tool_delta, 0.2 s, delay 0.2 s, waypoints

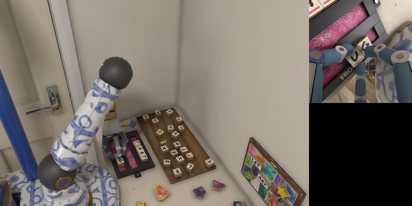R -156 893 802, 19 84 -51, -66 -27 -70, 24, tips 0 -22 146, 14 8 144, -19 11 147. Camera 934, -1 62 79, 100 1 0

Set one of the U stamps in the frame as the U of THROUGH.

R499500503500500500501t500499500i501501500m499501500
